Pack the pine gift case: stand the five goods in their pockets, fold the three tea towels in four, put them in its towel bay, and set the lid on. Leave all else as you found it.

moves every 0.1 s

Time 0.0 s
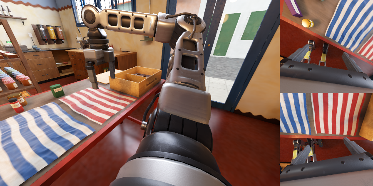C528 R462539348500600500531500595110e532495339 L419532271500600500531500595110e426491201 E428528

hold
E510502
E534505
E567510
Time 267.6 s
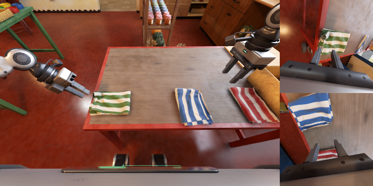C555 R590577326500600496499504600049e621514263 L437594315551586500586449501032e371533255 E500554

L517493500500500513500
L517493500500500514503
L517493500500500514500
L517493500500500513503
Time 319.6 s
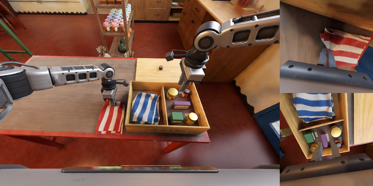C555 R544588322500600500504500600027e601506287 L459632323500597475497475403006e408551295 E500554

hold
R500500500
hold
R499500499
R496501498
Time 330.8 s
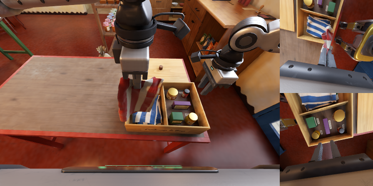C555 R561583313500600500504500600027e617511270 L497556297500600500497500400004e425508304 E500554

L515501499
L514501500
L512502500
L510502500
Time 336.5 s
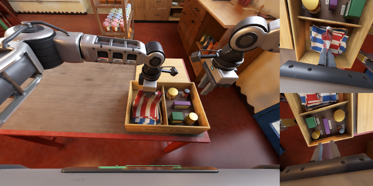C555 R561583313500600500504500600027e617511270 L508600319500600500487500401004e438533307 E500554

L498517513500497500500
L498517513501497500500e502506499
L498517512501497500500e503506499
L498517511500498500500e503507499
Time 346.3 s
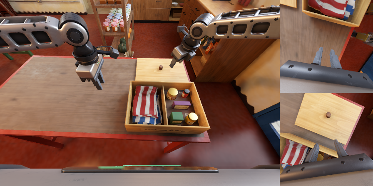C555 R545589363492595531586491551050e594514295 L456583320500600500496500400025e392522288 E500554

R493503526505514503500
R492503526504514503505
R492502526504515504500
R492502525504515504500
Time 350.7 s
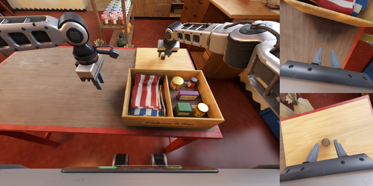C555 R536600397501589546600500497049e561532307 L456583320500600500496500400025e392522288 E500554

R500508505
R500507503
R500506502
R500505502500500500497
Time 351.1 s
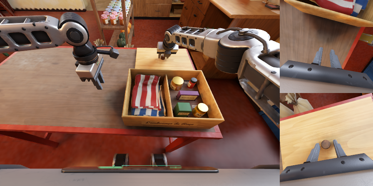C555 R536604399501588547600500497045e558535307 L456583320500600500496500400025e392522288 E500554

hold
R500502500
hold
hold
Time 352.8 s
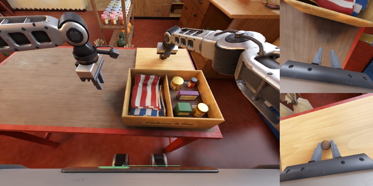C555 R536605399501588547600500497027e557536307 L456583320500600500496500400025e392522288 E500554

R500494500
R500491500
R500487500
R500485499
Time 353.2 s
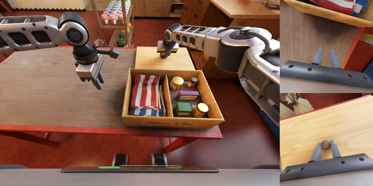C555 R536602399501588547600500497027e558534307 L456583320500600500496500400025e392522288 E500554

R500481498
R500479496
R499478496e510480500
R500478495
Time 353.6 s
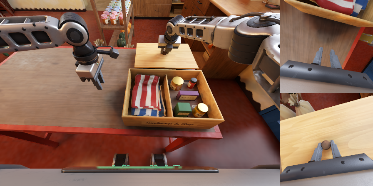C555 R536594398501588547600500497027e563528307 L456583320500600500496500400025e392522288 E500554

R499477494
R500477493
R499477493
R499478492
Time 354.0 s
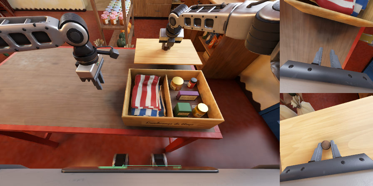C555 R536584394501588547600500497027e568521306 L456583320500600500496500400025e392522288 E500554

R498479491
R499480491
R499482492
R499485493
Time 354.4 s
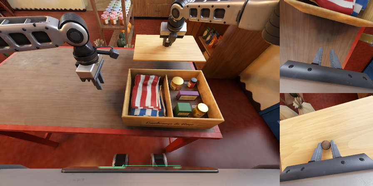C555 R536576391501588547600500497027e572515305 L456583320500600500496500400025e392522288 E500554

R498488494
R499491496
R500494497
hold
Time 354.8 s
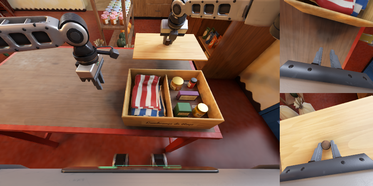C555 R535574389501588547600500497027e574513304 L456583320500600500496500400025e392522288 E500554

hold
R499498500
hold
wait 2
R500498497
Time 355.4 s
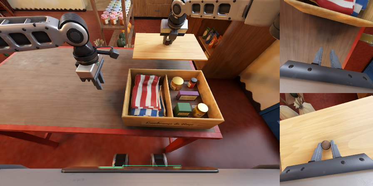C555 R535574389501588547600500497027e574513304 L456583320500600500496500400025e392522288 E500554

R499498494
R499498490
R499498487e508491496
R499498482e511489494
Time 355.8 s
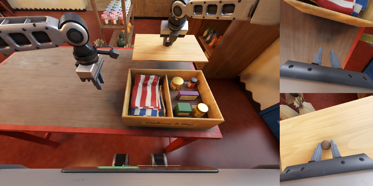C555 R535574386501588547600500497027e576511303 L456583320500600500496500400025e392522288 E500554

R498498478e513490493
R498498474e513490493
R497498472
R496498471
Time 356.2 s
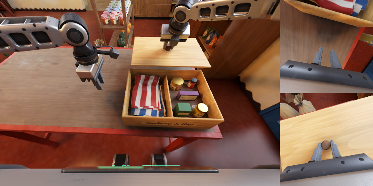C555 R534574375501588547600500497027e582507299 L456583320500600500496500400025e392522288 E500554

R497499471
R497499471
R497498471
R497498471e507491493
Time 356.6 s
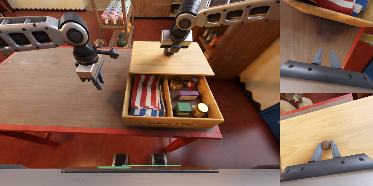C555 R533574364501588547600500497027e588504296 L456583320500600500496500400025e392522288 E500554

R497498471
R497498471
R497499471
R496499471
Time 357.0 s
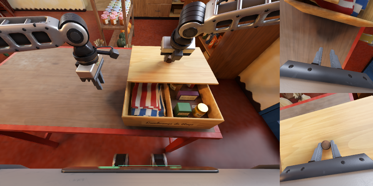C555 R531574350501588547600500497027e591501293 L456583320500600500496500400025e392522288 E500554

R496499471e503494495
R497498471e504493494
R498498471e503496495
R497499472e503496496
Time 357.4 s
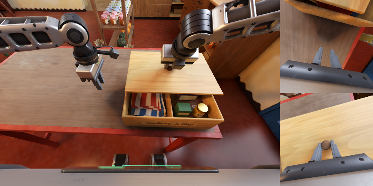C555 R530573337502588547600500496027e594499290 L456583320500600500496500400025e392522288 E500554

R496499472e501496497
R497500474e501497498
R498500476e500498498
R498501478e500498499
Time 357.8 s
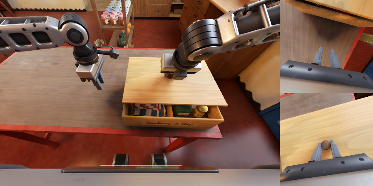C555 R529574326501588547600500497027e594498290 L456583320500600500496500400025e392522288 E500554

R498502481e499499500
R499503485e498500501
R500504489
R499504492
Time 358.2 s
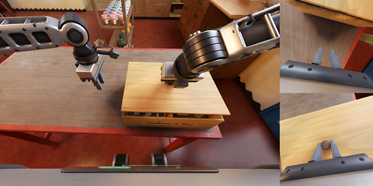C555 R528576319501588547600500497027e594498290 L456583320500600500496500400025e392522288 E500554

R499504494
R500503497
R500502498
R500501499
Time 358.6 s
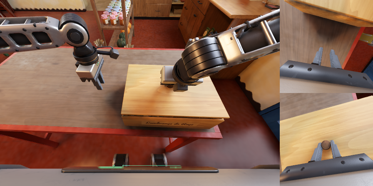C555 R528578317501588547600500497027e593499291 L456583320500600500496500400025e392522288 E500554

hold
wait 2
R500499500
hold
R499500499
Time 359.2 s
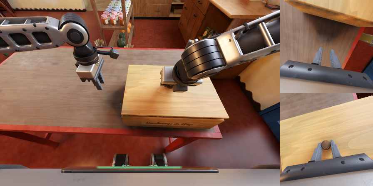C555 R528578317501588547600500497027e593500291 L456583320500600500496500400025e392522288 E500554

R499501499
R499502499
R500502499
R500502499
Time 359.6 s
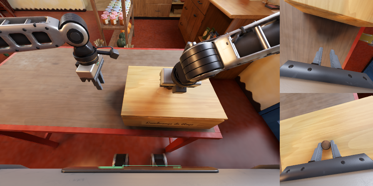C555 R528580317501588547600500497027e593500292 L456583320500600500496500400025e392522288 E500554

R500502499
R500502499
R500501500
R500501500
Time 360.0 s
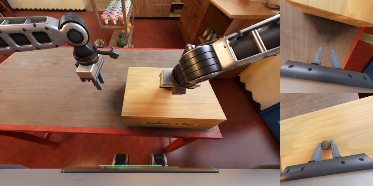C555 R528581317501588547600500497027e592501292 L456583320500600500496500400025e392522288 E500554

R500501500
R500502499
R500501500
R500501499
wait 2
R500502499
hold
R500503500
R500504500
R500505500
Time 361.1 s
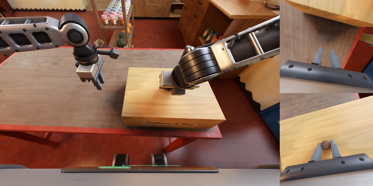C555 R528582317501588547600500497027e592502293 L456583320500600500496500400025e392522288 E500554

R500507501
R500508501
R500509501
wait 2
R500510501
hold
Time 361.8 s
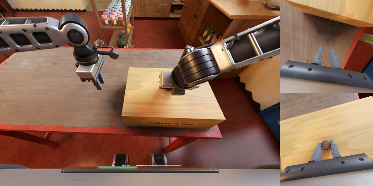C554 R528582318502588548600500497027e592503293 L456583320500600500496500400025e392522288 E500554

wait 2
R500511502
R500512502
R500514502
hold
R500515502
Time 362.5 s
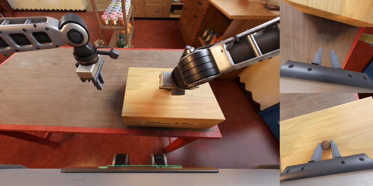C554 R528582318502587549600500497027e592503294 L456583320500600500496500400025e392522289 E500554

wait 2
R500514502
R500512502
R500510501
R500508501
R500505500e498499500
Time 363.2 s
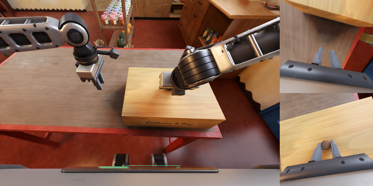C554 R528582318502587549600500496027e592503293 L456583320500600500496500400025e392522288 E500554

R500503500
R500501499
R500500499
R500500499498500500500
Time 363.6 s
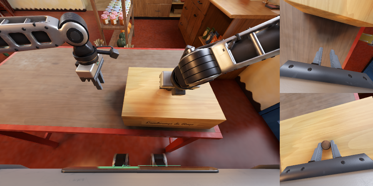C555 R528582317502588548600500497027e592502293 L456583320500600500496500400025e392522288 E500554

R500501500498500500533
hold
hold
hold
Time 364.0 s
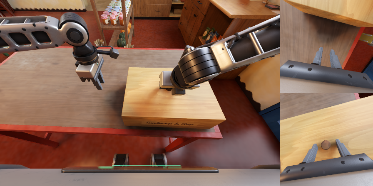C555 R528582317502588547600500497060e592502293 L456583320500600500496500400025e392522288 E500554

hold
hold
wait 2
L500500500500500500503
R500499499 L499499499
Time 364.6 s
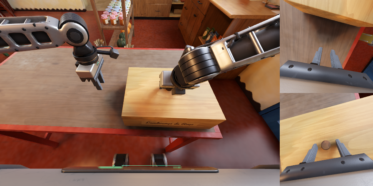C555 R528582317502588547600500497060e592502293 L456583320500600500496500400028e392522288 E500554

R500496499500500500503 L498498499500500500503
R499492499 L495496498
R499489499500500500503 L493495497500500500507
R500486498 L491493496
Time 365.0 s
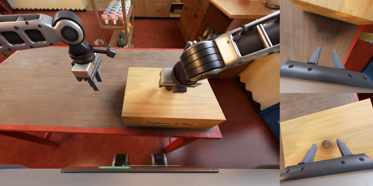C555 R528578317501588547600500497066e593500292 L454581318500600500496500400038e390522286 E500554

R502483498500500500503 L490491495500500500507
R504481498499499500500 L489489494
R507481498498497499500 L488489494500500500508
R512481498497495499500e518491480 L488490494
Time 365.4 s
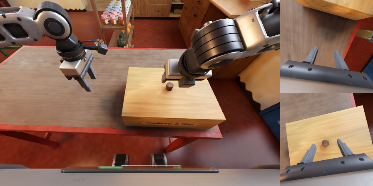C555 R530570316501589545600499500069e597496287 L449576316500600500496500400053e386520282 E500554

R518482498496494499504e523494475 L488490495500500500507
R523483497494492499500 L488489495
R525483497493491499500 L487490494500500500508
R527483497493491499500 L487490494
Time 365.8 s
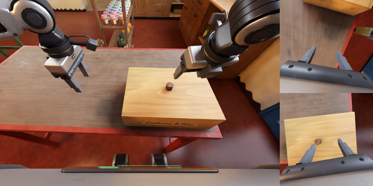C555 R539563315497592538599499510073e608496275 L444572314500600501496501400068e382519277 E500554

R528483497493490498504 L488490494500500500507
R529483497493490498500 L489490495
R528483497493490498500 L489490495499500501504
R527483498493490498500 L490492496
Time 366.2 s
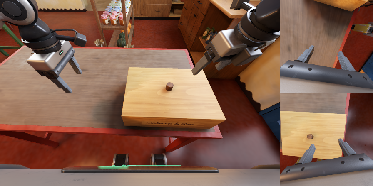C555 R553554313494596526596499527077e618502263 L438567311500600500496500400079e379518272 E500554

R526484498493490498500 L492494497500500500500
R523487498494492498500 L495496497
R518489498496494499503 L497497498
R513493499497496499500
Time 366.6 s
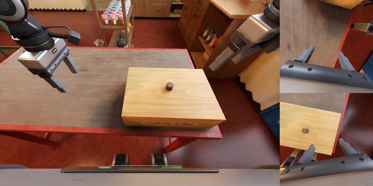C555 R562549312493598517593500538080e621505257 L436566310500600500496500400079e377518269 E500554

R508496499498497499500
R504498500
R501499500
hold
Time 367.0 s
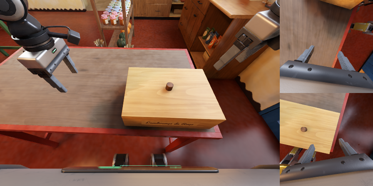C555 R563548312493598516592500540080e621505257 L436566310500600500496500400079e377518269 E500554

hold
hold
hold
hold
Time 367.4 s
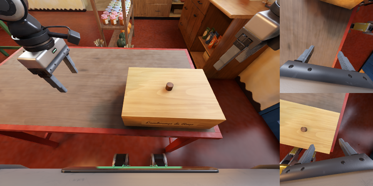C555 R563548312493598516592500540080e621505257 L436566310500600500496500400079e377518269 E500554

hold
hold
hold
hold
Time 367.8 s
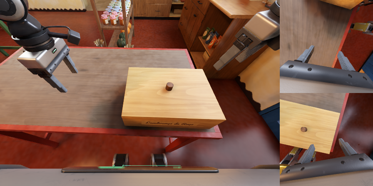C555 R563548312493598516592500540080e621505257 L436566310500600500496500400079e377518269 E500554

done
